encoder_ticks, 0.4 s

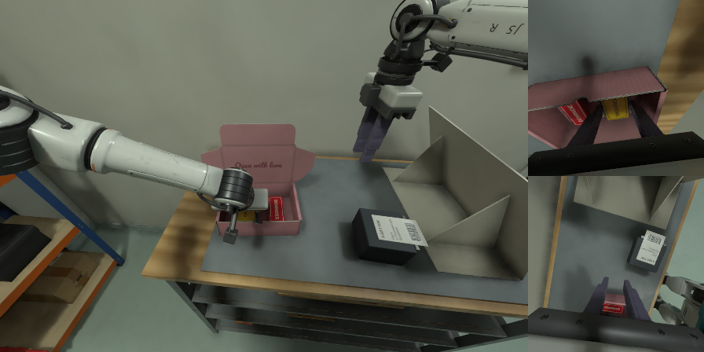R joints 117 35 -110 73 -68 92 -55, 547 -245 244, 0 0 -100, -100 -1 0, 35. L joints 101 17 -121 104 -120 62 101, 528 56 45, 50 1 -86, -1 100 0, 63. Torso joints 364. Base. Head 0 42. Camera 154 0 520, 74 0 -67, 0 -100 0
3375,2443,798,2881,1271,3100,1417,35,3194,2236,672,3230,679,2756,3193,63,364,0,0,2048,2048,2527

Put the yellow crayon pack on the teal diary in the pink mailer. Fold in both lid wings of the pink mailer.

3354,2364,808,2769,1281,3120,1389,26,3226,2251,694,3247,716,2772,3170,65,364,0,0,2048,2047,2527
